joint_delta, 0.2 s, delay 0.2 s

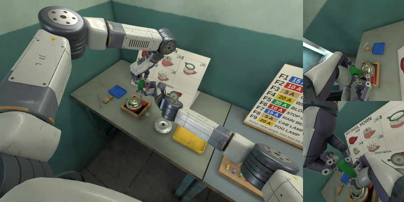R joints 57 -2 -84 70 -7 -21 146, 576 291 165, 0 95 -31, 100 0 0, 23, tips 15 20 124, 15 73 125, 6 44 74, -10 40 66, -21 40 59. L joints 102 30 -117 76 94 -108 160, 574 295 207, 0 0 -100, 50 -87 0, 11, tips 15 -28 125, 15 -64 125, 7 -45 63, -10 -42 56, -22 -42 51. Torso joints 776. Base. Head 24 48. Camera 122 33 646, 61 27 -74, 41 -91 0

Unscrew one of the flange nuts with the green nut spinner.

R500499500499500500500493t500505500i500496500m500500500r500501499l500500500 L500501500501499500498501t500502500i500498500m500500500r500501500l500500501 B500500500 E499500
